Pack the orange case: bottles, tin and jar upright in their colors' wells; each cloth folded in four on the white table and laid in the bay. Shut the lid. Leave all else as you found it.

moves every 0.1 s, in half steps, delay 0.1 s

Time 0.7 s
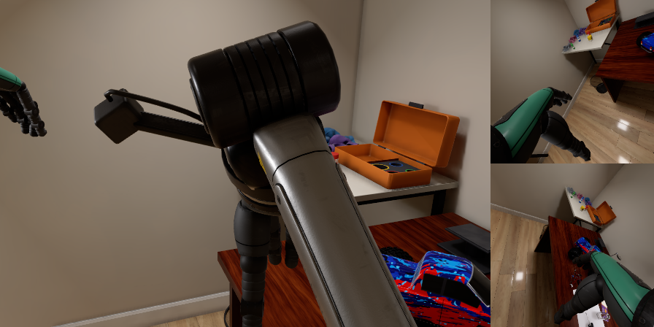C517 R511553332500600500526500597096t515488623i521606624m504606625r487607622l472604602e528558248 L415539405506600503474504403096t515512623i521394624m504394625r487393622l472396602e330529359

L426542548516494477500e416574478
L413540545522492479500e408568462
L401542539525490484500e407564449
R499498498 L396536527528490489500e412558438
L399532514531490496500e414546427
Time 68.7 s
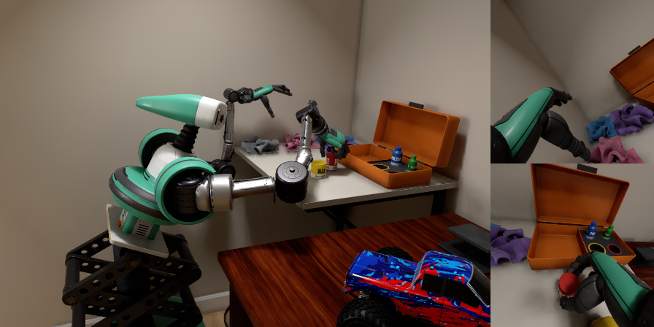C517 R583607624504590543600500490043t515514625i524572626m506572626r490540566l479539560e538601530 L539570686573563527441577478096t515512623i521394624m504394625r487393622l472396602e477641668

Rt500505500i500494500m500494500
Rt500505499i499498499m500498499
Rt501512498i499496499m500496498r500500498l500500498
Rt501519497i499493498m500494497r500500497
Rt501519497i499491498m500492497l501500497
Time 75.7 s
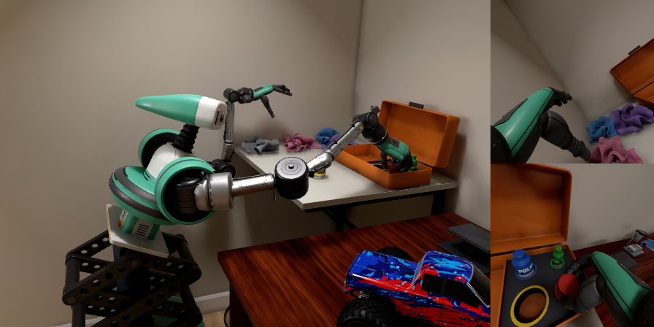C517 R631606588516590541594499466040t515515625i524570626m506569626r490543556l478542551e537596527 L539570686573563527441577478096t515512623i521394624m504394625r487393622l472396602e477641668

Rt500499500i500502500m500502499
Rt500497500i500503500m500503500
Rt500496500i500507500m500508500r500498503l500499501
Rt500499500m500507500r500498506l501498505
Rt500502500r500499505l500498504
Rt500504500r500500503l501499506
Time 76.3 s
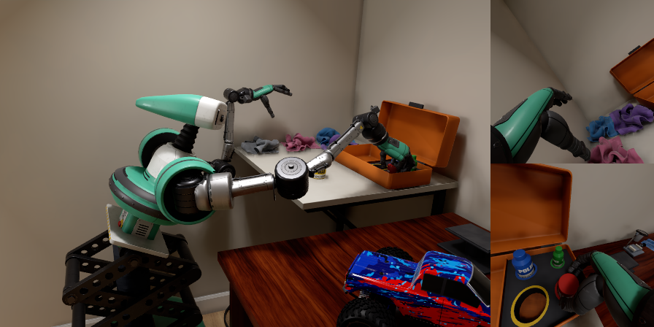C517 R630606588516590541594499466050t515512625i524578626m506577626r490541561l478540554e537596527 L539570686573563527441577478096t515512623i521394624m504394625r487393622l472396602e477641668

Rr500500502
Rr500500502l501499504
Rr500500502l500500502
Rr500500502
Rr500500502l500500501
R499496498m500501499r500500502
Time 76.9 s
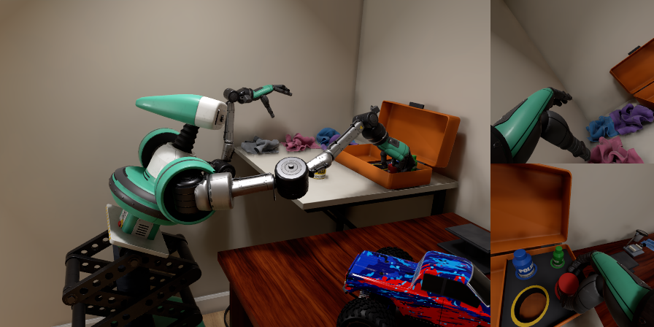C517 R631606588516590541594499466047t516515625i524578626m506578626r490541564l478539559e537596527 L539570686573563527441577478096t515512623i521394624m504394625r487393622l472396602e477641668

R499490498
R496478498
R493466497
R494460494m500499501
R495458496
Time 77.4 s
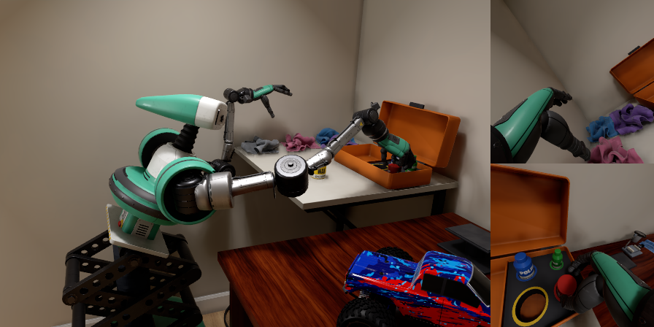C517 R630602588516590541594499466048t516515625i524578626m506579625r490541566l478539560e537594528 L539570686573563527441577478096t515512623i521394624m504394625r487393622l472396602e477641668

R496470498
hold
R499498498
hold
Rm500501500
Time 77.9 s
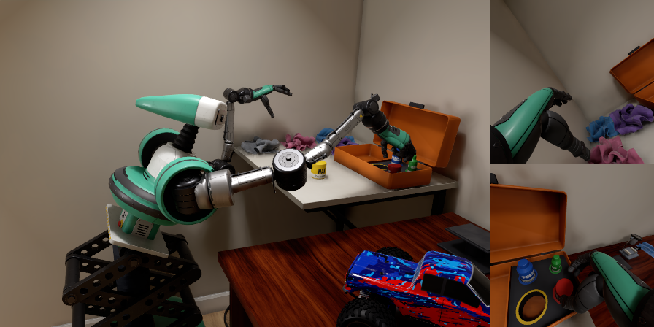C517 R629596587516590541594499466047t516515625i524578626m506578626r490541566l478539560e536591529 L539570686573563527441577478096t515512623i521394624m504394625r487393622l472396602e477641668

R480492506t499495500i500506500m500506500
R450482511503498501500t499489500i500511500m500512500
R429478513503496501500t500485500i500515500m500515500
R422478513
R423482514503496501500e499504458
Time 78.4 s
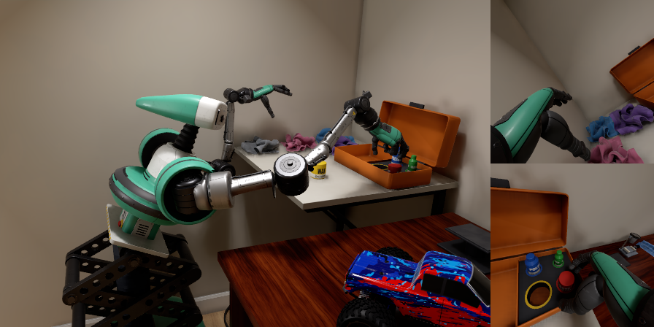C517 R618592589516589543594499467072t515503625i524591626m507591626r490541566l478539560e537594521 L539570686573563527441577478096t515512623i521394624m504394625r487393622l472396602e477641668

R424486516
R423490514501496502500
R420492517500496500500
R417498516500494500500
R416500517499494503500
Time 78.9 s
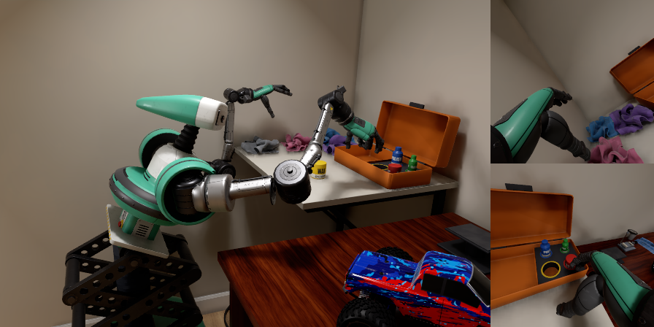C517 R600590593515588544595499469079t515499625i524594626m507594626r490541566l478539560e537595514 L539570686573563527441577478096t515512623i521394624m504394625r487393622l472396602e477641668

R416502517498492504500
R416504517497492502500
R420508517497494502500e497498492
R426512515497494502500
R437514510498494501500
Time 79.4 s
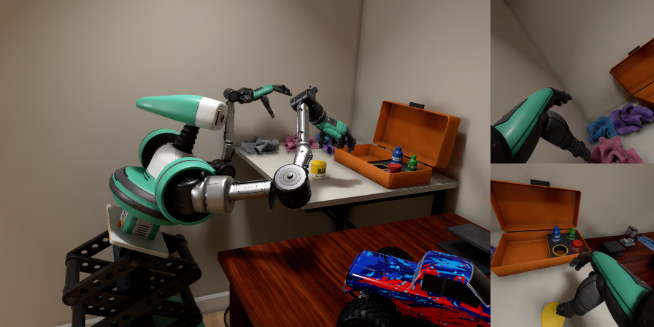C517 R576591597512589543597499475079t515499625i524594626m507594626r490541566l478539560e536596511 L539570686573563527441577478096t515512623i521394624m504394625r487393622l472396602e477641668

R456520505e499502491
R473518503499498503500e497494488
R485516503e497494488
R491510501e497496492
hold
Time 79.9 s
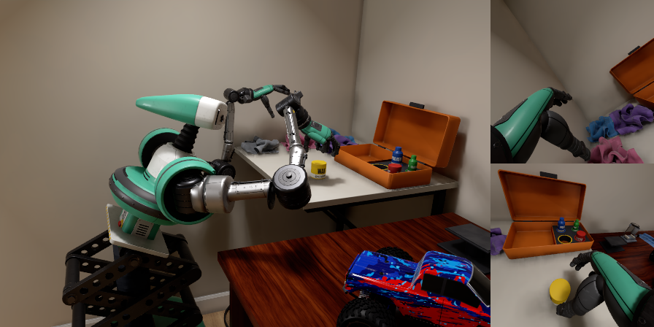C517 R567596598510590543597500478079t515499625i524594626m507594626r490541566l478539560e536596509 L539570686573563527441577478096t515512623i521394624m504394625r487393622l472396602e477641668

hold
hold
R498500501
R498504501
R499512503
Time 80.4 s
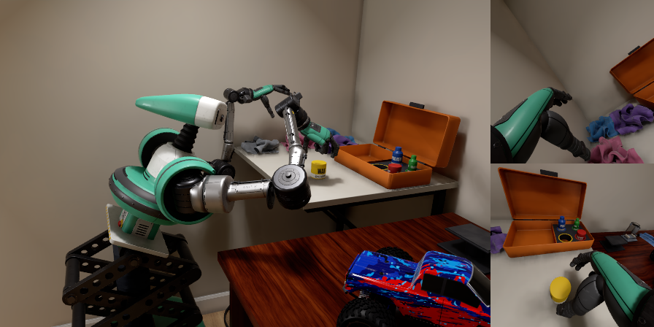C517 R566597598509590543597501478079t515499625i524594626m507594626r490541566l478539560e536596508 L539570686573563527441577478096t515512623i521394624m504394625r487393622l472396602e477641668

R502526506
R503536512499498498500
R504540514
R504538514
R502528511
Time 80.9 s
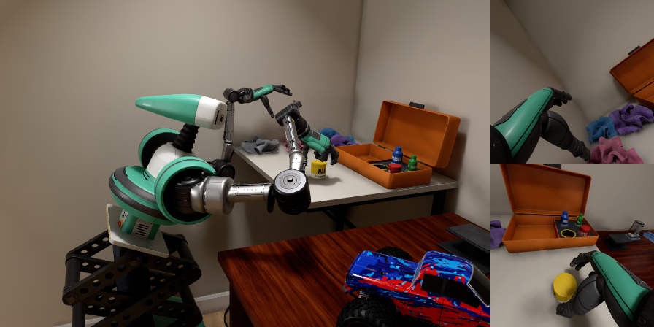C517 R567605601509590542598500478079t515499625i524594626m507594626r490541566l478539560e536599508 L539570686573563527441577478096t515512623i521394624m504394625r487393622l472396602e477641668

R500516507
R499506503
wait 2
Rt500504500i500496500m500496500
hold
Rt500504500m500495500
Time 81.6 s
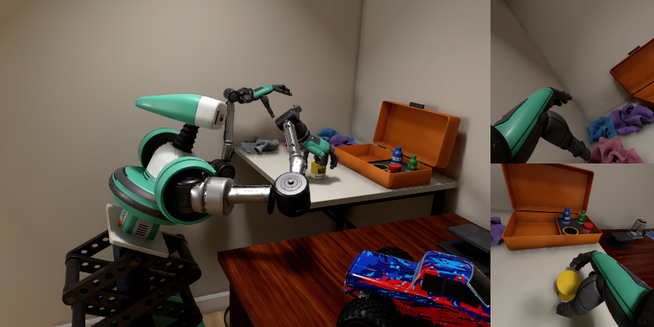C517 R567609602509590542598500479076t515501625i524592626m506592626r490541566l478539560e536601509 L539570686573563527441577478096t515512623i521394624m504394625r487393622l472396602e477641668

Rt500504500i500497500m500495500
Rt499504500i500496500m500495500
Rt499504500m500495500
Rt500504500i500496500m500495500
Ri500496500m500495500
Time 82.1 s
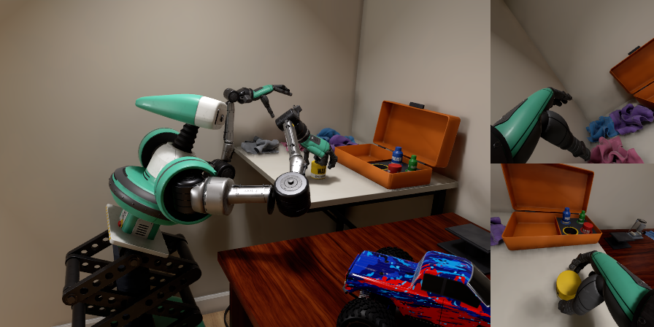C517 R567608602509590542598500478062t515508625i524586626m506584626r490541566l478539560e536601509 L539570686573563527441577478096t515512623i521394624m504394625r487393622l472396602e477641668

Rt500504500i500496500m500495500
Rt500504500i500496500m500494500
Rt500504500i500495500m500494500
Rt500504500i500495500m500494500
Rt500504500i500495500m500499500
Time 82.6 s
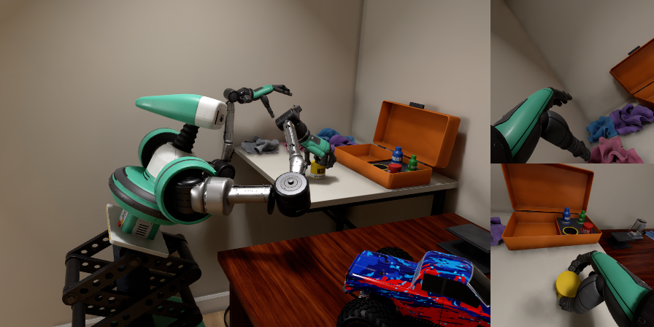C517 R567608602509590542598500478051t515512625i524580626m506577626r490541566l478539560e536601509 L539570686573563527441577478096t515512623i521394624m504394625r487393622l472396602e477641668

Rt500499500i500495500
Ri500494500
Rt500504500i499498500m500497499
Rt501513499i499496499m500493498r500500498l501500498
Rt501520497i499493498m500491497r500500497
